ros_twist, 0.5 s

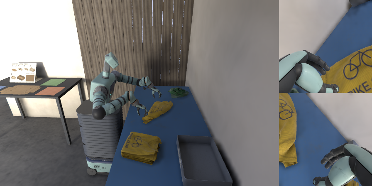R 448 -288 126, 0 0 -100, 100 1 0, 31, tips 12 18 104, 18 61 106, 4 61 106. L 571 34 130, 12 -2 -99, -97 20 -12, 34, tips 13 -16 105, 18 -62 105, 4 -62 105. Base. Camera 551 -1417 848, -10 90 -42, 100 10 -2

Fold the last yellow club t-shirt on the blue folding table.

right_twist: {linear: {x: 0.030, y: 0.065, z: -0.054}, angular: {x: -0.01, y: -0.04, z: -0.43}}
right_gripper: {position: 0.031}
right_thumb: {thumb_x: 0.000, thumb_y: 0.000, thumb_z: 0.000}
right_index: {index_x: 0.000, index_y: 0.000, index_z: 0.000}
right_middle: {middle_x: 0.000, middle_y: 0.000, middle_z: 0.000}
left_twist: {linear: {x: 0.139, y: 0.123, z: -0.043}, angular: {x: 0.00, y: 0.07, z: 0.30}}
left_gripper: {position: 0.033}
left_thumb: {thumb_x: 0.000, thumb_y: 0.000, thumb_z: 0.000}
left_index: {index_x: 0.000, index_y: 0.000, index_z: 0.000}
left_middle: {middle_x: 0.000, middle_y: 0.000, middle_z: 0.000}
cmd_vel: {linear: {x: 0.000, y: 0.000}, angular: {z: 0.000}}
